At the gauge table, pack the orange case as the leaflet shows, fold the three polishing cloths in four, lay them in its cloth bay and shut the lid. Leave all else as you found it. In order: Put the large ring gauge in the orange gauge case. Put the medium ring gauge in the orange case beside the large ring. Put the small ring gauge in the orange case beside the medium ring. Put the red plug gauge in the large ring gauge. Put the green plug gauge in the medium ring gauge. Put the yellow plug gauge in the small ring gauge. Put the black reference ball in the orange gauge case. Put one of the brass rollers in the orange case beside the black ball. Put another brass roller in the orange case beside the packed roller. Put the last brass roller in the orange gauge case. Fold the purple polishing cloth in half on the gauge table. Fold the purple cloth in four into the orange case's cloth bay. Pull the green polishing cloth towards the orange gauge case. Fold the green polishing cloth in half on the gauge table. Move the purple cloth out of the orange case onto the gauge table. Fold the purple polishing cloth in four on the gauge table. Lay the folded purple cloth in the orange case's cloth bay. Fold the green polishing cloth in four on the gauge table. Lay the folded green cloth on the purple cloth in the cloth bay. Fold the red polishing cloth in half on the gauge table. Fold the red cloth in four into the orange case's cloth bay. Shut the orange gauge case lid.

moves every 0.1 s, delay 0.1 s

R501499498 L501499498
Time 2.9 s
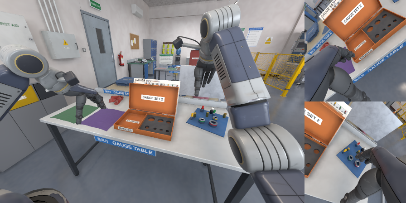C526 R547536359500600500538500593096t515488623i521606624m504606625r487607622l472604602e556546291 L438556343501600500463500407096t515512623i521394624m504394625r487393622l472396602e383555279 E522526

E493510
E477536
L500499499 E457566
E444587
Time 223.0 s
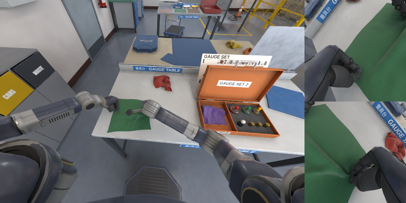C552 R488646343500600500479500598000t515537625i519552626m504552626r488547622l473549609e564615286 L439644347500600498460498409000t515457624i522447626m504451625r487449622l472447609e376568271 E505552

L501498497500499500500t500508501i501491502m499491501r500492501l499493501
L501497496501498500500t500518501i501484501m499484501r500482501l500485501
L501497495501498500500t500522500i500479500m501481501r500479500l500480500
R501503499 L501498495500498500500i499484498m501487499l501486499
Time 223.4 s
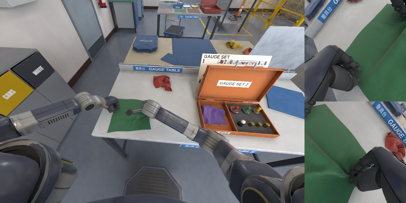C552 R488646343500600500479500598000t515537625i519552626m504552626r488547622l473549609e564615286 L439643346500600499461499408015t514468625i523438628m503439626r487438623l471437610e376568270 E505552

L501498495500498500500t500509499m501490499r501491499l501492499
L501498495501498500500i499497499l501495499
L502499495501498500500t501500500
L501500496
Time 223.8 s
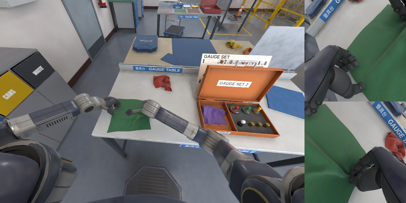C552 R487646343500600500479500598000t515537625i519552626m504552626r488547622l473549609e564615286 L439643344500600500464500407040t514481624i521426626m504427625r488425622l473425609e375570267 E505552

L501499497500498500500
L502499496500498500500
L502500496500498501500
L501501497
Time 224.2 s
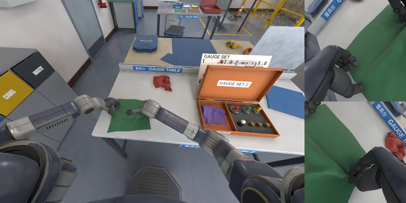C552 R488646343500600500479500598000t515537625i519552626m504552626r488547622l473549609e564615286 L440642343500600500467500406039t515480624i521426626m504426625r488425622l473424609e375571266 E505552

L501502498500499500500
L501502498
L501501499500499500500
L501500499
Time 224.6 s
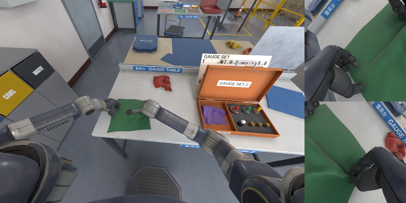C552 R488646343500600500479500598000t515537625i519552626m504552626r488547622l473549609e564615286 L440643342500600500468499405039t515480624i521426626m504426625r488425622l473424609e376573265 E505552

L501500499
hold
hold
L501501500
L502502500
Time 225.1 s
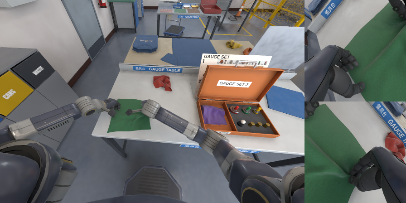C552 R488646343500600500479500598000t515537625i519552626m504552626r488547622l473549609e564615286 L440644342500600500469500405039t515480624i521426626m504426625r488425622l473424609e376574265 E505552

L503503500
L502503500
L502503499
L502502499501500500500
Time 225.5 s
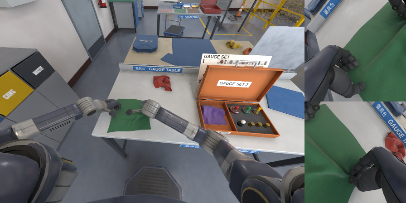C552 R487646343500600500479500598000t515537625i519552626m504552626r488547622l473549609e564615286 L440645343500600500469499405039t515480624i521426626m504426625r488425622l473424609e376575266 E505552

L502501500
hold
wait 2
L501500499
L501502499
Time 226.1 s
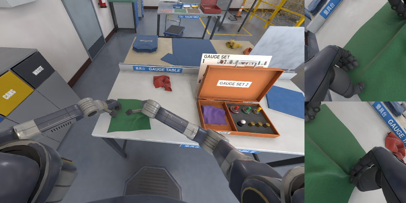C552 R487646343500600500479500598000t515537625i519552626m504552626r488547622l473549609e564615286 L441646343500600500469500405039t515480624i521426626m504426625r488425622l473424609e376576266 E505552

L500504499
L500504499
L500505499
hold
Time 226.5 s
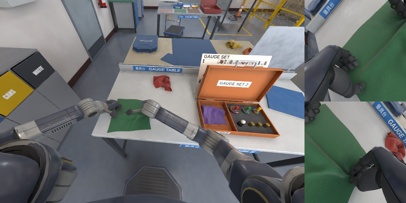C552 R487646343500600500479500598000t515537625i519552626m504552626r488547622l473549609e563615286 L441647343500600501469501405039t515481624i521426626m504426625r488425622l473424609e376577265 E505552

hold
Lt500500501
hold
hold
hold
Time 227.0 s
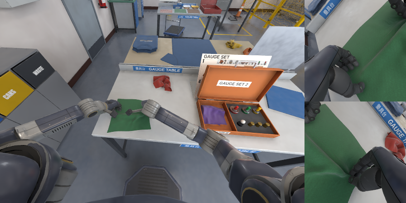C552 R487646343500600500479500598000t515537625i519552626m504552626r488547622l473549609e563615287 L441647343500600501469501405039t515480624i521426626m504426625r488425622l473424609e376577266 E505552

L500504499i500499500
Lt501500500
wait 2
Lt500495500i500505500m500505500r500505500l500506500
hold
Li500505500m500505500r500505500
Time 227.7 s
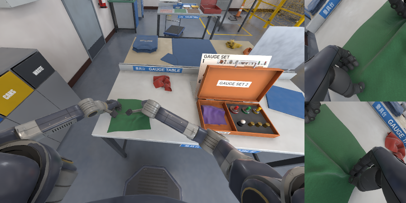C552 R487646343500600500479500598000t515537625i519552626m504552626r488547622l473549609e563615287 L441647343500600500469500405039t515480624i521426625m504427625r488426622l473424609e376577266 E505552

Lt500494500i500505500m500505500r500505500l500505500
Li500505500m500505500r500505500l500505500
Lt501495500i500505500m500505500r500505500
Lt501494500i500505500m500505500r500505500l500504500
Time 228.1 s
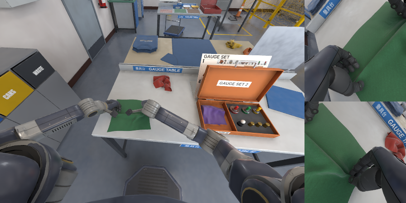C552 R487646343500600500479500598000t515537625i519552626m504552626r488547622l473549609e563615287 L441647343500600500469500405028t514476625i521433625m504434625r488433622l473432609e376577266 E505552

Lt501494500i500505500m500505500r500505500l500504500
Lt501493500i500506500m500505500r500505500l500504500
Lt501493500i500506500m500505500r500505500l500504500
Lt501493500i500506500m500505500r500505500l500504500
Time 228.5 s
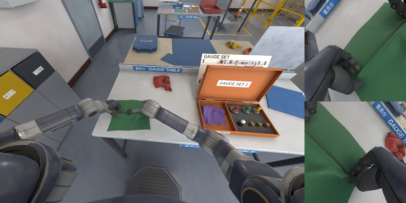C552 R487646343500600500479500598000t515537625i519552626m504552626r488547622l473549609e563615287 L441647343500600500469500405018t514472625i521439626m504440625r488439622l473437609e376577266 E505552

Lt501493500i500506500m500505500r500505500l500504500
Lt501492500i500506500m500505500r500505500l500504500
Lt501492499i500507499m500506499r500505500l500504500
L500504499t500492499i500507499m500506500r500505500l500504500
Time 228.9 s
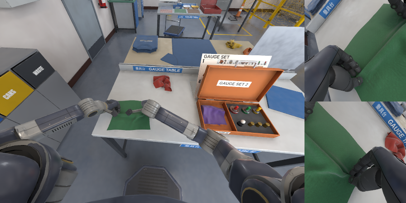C552 R487646343500600500479500598000t515537625i519552626m504552626r488547622l473549609e563615287 L441647343500600500469500405006t515467625i521445626m504446626r488445622l472442609e376577266 E505552

Lt500493499i500507498m500505500r500505500l500505500
Lt500496499i500502499m501500500r500505500l500507500
Lt502484495i499508497m501503498
Lt503474489i498514494m501506496
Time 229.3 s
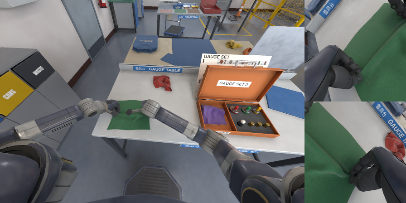C552 R487646343500600500479500598000t515537625i519552626m504552626r488547622l473549609e563615287 L441647343500600500469500405000t515463625i522449626m504450626r488451622l472448609e376577266 E505552

Lt504468485i498518492m500509495
L500504500
Li498518492
hold
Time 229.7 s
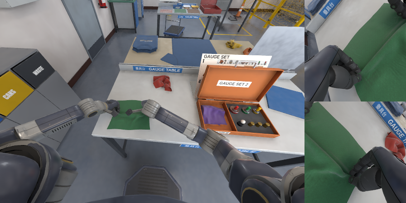C552 R487646343500600500479500598000t515537625i519552626m504552626r488547622l473549609e563615287 L441647343500600500469500405000t514461625i519448626m503451625r488453622l472451609e376577266 E505552

Lm502507497
hold
hold
hold
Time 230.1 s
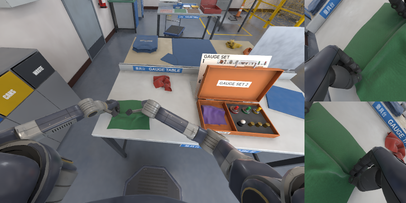C552 R487646343500600500479500598000t515537625i519552626m504552626r488547622l473549609e563615287 L441647343500600501469501405000t515461625i522449626m504452625r488453622l472451609e376577266 E505552

hold
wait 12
R501497499 L501497498
R501489499 L501490498
R501480499 L501480499
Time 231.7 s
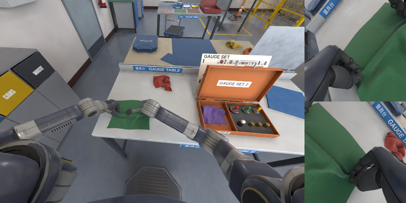C552 R488645343500600500479500598000t514538625i519553626m504552626r488547622l473549609e563615286 L441646343500600500469500405000t515461625i522449626m504452625r488453622l472451609e376576265 E505552

R502474499 L501473499
R501471498 L501470498
R501471499 L501471499
R502470500501500500500e499487514 L502470501501500500500e498479503
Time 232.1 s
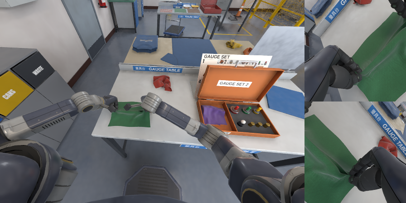C552 R488634342500600500479500598000t514538625i519553626m504552626r488547622l473549609e562612290 L441634342500600500469500405000t515461625i522449626m504452625r488453622l472451609e375570265 E505552

R503470502502500500500 L504469502502500500500e499478505
R505471502503501500500 L505470504502501500500
R506473502503501500500 L506473505503501500500
R508478504503501500500 L508478505503501500500
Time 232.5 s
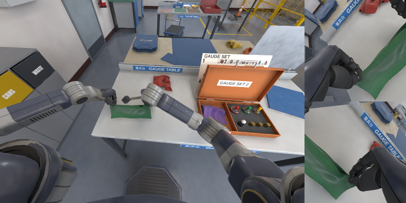C552 R489620344500600504480496598000t514538625i519553626m504552626r488547622l473549609e562606295 L442621344500600503468503405000t515461625i522449626m504452625r488453622l472451609e374560266 E505552

R510483505503501500500 L510483506503501500500
R515487506503501500500 L515486508503501500500
R521488507503501499500 L520488509503501500500
R526490508503501500500 L525490509503501500500
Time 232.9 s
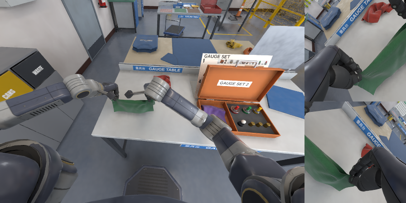C552 R494613347501600508481492598000t514538625i519553626m504552626r488547622l473549609e564604297 L448613348500600508467507406000t515461625i522449626m504452625r488453622l472451609e375558271 E505552

R528491508503501500500e520499494 L528491510503501500500e511499528
R530492508503501500500 L530492510503501500500e515499531
R531494508502501500500 L531494510503501500500e515502530
R530497507502501500500 L530496509503501499500e515503527
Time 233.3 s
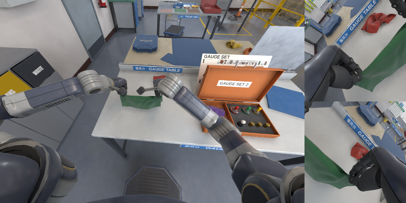C552 R507610351501599512483488598000t514538625i519553626m504552626r488547622l473549609e572604295 L460610353500599512465511407000t515461625i522449626m504452625r488453622l472451609e380558282 E505552

R529497507502501500500 L529497508503501499500
R528498506502501500500 L528498507502501500500
R526499506502501500500 L527499508502501500500
R526500506502501499500 L527499508503501500500
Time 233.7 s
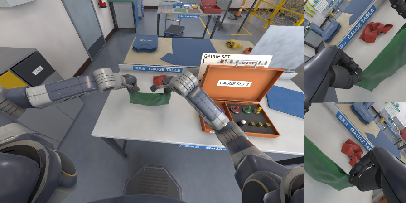C552 R520609355501599516485485598000t514538625i519553626m504552626r488547622l473549609e580607288 L474609358501599515464515408000t515461625i522449626m504452625r488453622l472451609e389560297 E505552

R527500506502501499500 L527499507503501500500e521501522
R528500505502501500500 L527499506502501500500
R528499505502501500500 L527499506502501500500
R527499505502501500500e513501488 L527499506
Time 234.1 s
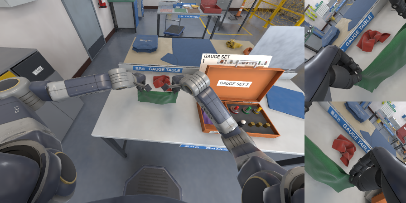C552 R531609357502598518486482597000t514538625i519553626m504552626r488547622l473549609e584608284 L484609361501598518463517409000t515461625i522449626m504452625r488453622l472451609e396560304 E505552

R527499505502501500500 L527499506502501500500
R527499505 L527499506
R527500505501501500500 L527500506501501499500e524500515
R527500505 L528500506
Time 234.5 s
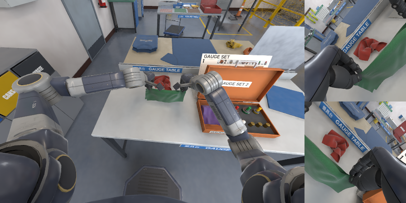C552 R543609360502598520487480597000t514538625i519553626m504552626r488547622l473549609e589609279 L496609364502598520461519410000t515461625i522449626m504452625r488453622l472451609e406562312 E505552

R526500504 L527499505501500500500
R523500504 L524500504
R521501504 L520501504
R515502503 L515502503
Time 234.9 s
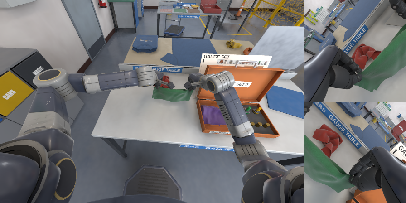C552 R554610363502598520487480597000t514538625i519553626m504552626r488547622l473549609e592610274 L507610367502598521461520410000t515461625i522449626m504452625r488453622l472451609e417562317 E505552

R509502501 L510502501e510499504
R504501500 L504501500
hold
hold
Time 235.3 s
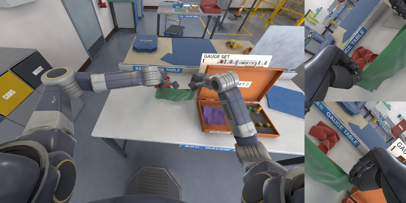C552 R558610364502598520487480597000t514538625i519553626m504552626r488547622l473549609e593610273 L511610368502598521461520410000t515461625i522449626m504452625r488453622l472451609e422562319 E505552

hold
hold
hold
R498499499 L499500499
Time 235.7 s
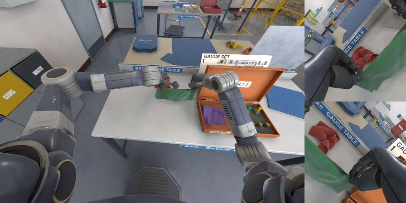C552 R558610364502598521487480597000t514538625i519553626m504552626r488547622l473549609e593610273 L511610368502598521461520410000t515461625i522449626m504452625r488453622l472451609e422562319 E505552

L498500499
hold
hold
hold
R499499494 L499498494
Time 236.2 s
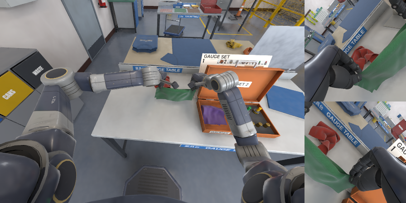C552 R557610364502598521487480597000t514538625i519553626m504552626r488547622l473549609e593610273 L511611368502598521461520410000t515461625i522449626m504452625r488453622l472451609e421562319 E505552

R499498488499500500500e503500496 L498498488499500500500
R498497482498500500500e504500494 L498497482498500500500
R497497478498500500500 L498497478498500500500
R497497477497500500500 L498497477497500500500
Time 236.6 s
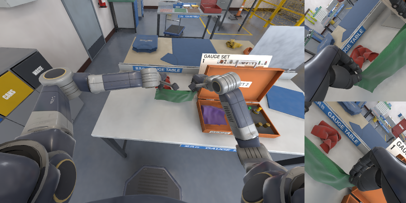C552 R557610359502598519487481597000t514538625i519553626m504552626r488547622l473549609e594610271 L510610363502598519461518410000t515461625i522449626m504452625r488453622l472451609e420562319 E505552

R498498478497500500500 L497498478496500501500
R498498478496500500500 L497498478497500501500e499497500
R497499478496500500500e502501496 L498499478497500500500e498496499
R497498478496500501500 L498499478496500500500
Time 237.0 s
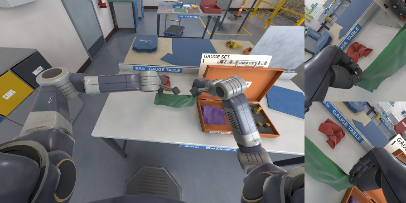C552 R556608348502599514488486598000t514538625i519553626m504552626r488547622l473549609e594611268 L509608352501599514461514409000t515461625i522449626m504452625r488453622l472451609e419560318 E505552

R497498477496500501500 L497499477495500500500
R497500476495500500500 L497500476495500501500
R497500477494500500500 L497500477494500501500
R498501478494500500500 L498501477494500501500e501499500
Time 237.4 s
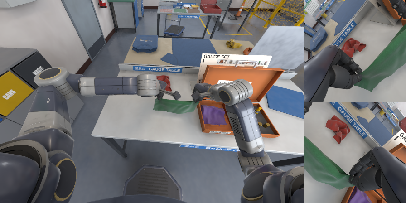C552 R555609339501600509488492599000t514538625i519553626m504552626r488547622l473549609e594613265 L508609344501600508461508408000t515461625i522449626m504452625r488453622l472451609e418561318 E505552

R498502478494500501500e502501497 L498502478495500500500e500499500
R498503481 L498503482497500500500
R498504487498500500500 L498504486498500500500
R499505492 L499504491
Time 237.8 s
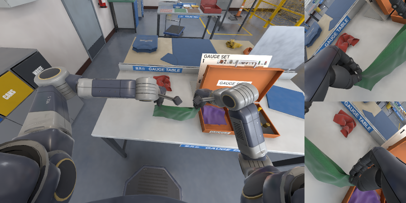C552 R554610330500600501488499599000t514538625i519553626m504552626r488547622l473549609e594614263 L508610334500600501461501408000t515461625i522449626m504452625r488453622l472451609e418561318 E505552

R499506494 L499507495
R499503497 L500505497
hold
R500500499
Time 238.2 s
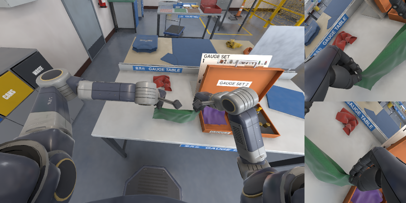C552 R554612328500600500488500599000t514538625i519553626m504552626r488547622l473549609e593616261 L508612332500600500461500408000t515461625i522449626m504452625r488453622l472451609e418563318 E505552

hold
hold
hold
R499503500 L499502500
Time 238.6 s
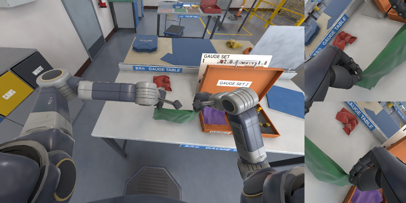C552 R554612328500600500488500599000t514538625i519553626m504552626r488547622l473549609e593616260 L508613332500600500461500408000t515461625i522449626m504452625r488453622l472451609e418563318 E505552

R499506501 L499506501
R500509502 L499510502499500500500
R500512502499500500500 L500512502
R500513503497500500500 L500512503498500500500
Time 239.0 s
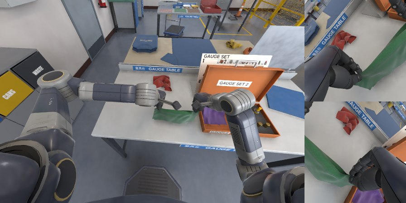C552 R554615329500600500488500599000t514538625i519553626m504552626r488547622l473549609e592618259 L507615333500600500461500408000t515461625i522449626m504452625r488453622l472451609e418564318 E505552

R500512504497500500500 L500512504497500500500e500504499
R500511505497500500500 L500512505496500500500e500503499
R500511506496500500500 L500511506496500500500
R500510508496500501500 L500510508496500501500
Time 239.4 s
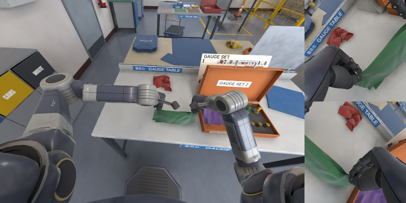C552 R554621330500600495488505599000t514538625i519553626m504552626r488547622l473549609e590619258 L508621334500600495461495408000t515461625i522449626m504452625r488453622l472451609e418567317 E505552

R501509509496500501500 L500509509496500501500
R501509509496500500500 L501509509496500500500
R500509509496500500500 L501509509496500500500
R500509509497500500500 L500509509497500500500
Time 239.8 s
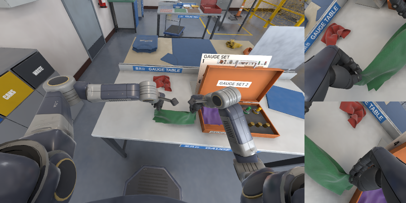C552 R555626334500599489488511599000t514538625i519553626m504552626r488547622l473549609e590618261 L508626338499599489461489409000t515461625i522449626m504452625r488453622l472451609e419569317 E505552

R501508510497500500500 L501508509497500500500
R501508510497500500500 L501508509497500500500
R500509509498500501500 L501508510497500500500
R500508509498500501500 L500508510498500500500e505500502
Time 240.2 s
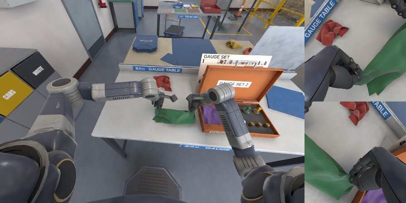C552 R555630339499599483488517598000t514538625i519553626m504552626r488547622l473549609e591616264 L508630343499599483461484409000t515461625i522449626m504452625r488453622l472451609e420572317 E505552

R501508510497500500500 L500508509498500500500
R501508510 L500508510498500500500
R500508509498500500500 L501508510497500500500
R500508509498500500500 L501508510498500500500
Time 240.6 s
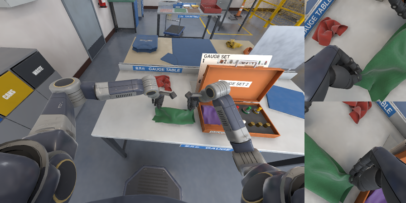C552 R555633343499598479487520597000t514538625i519553626m504552626r488547622l473549609e591615267 L509634347498598479461480410000t515461625i522449626m504452625r488453622l472451609e421572318 E505552

R501508510498500500500 L501508509498500500500
R501508510498500500500e502493509 L500508509498500500500
R501508510498500500500 L500508510498500500500
R501507510 L500507510
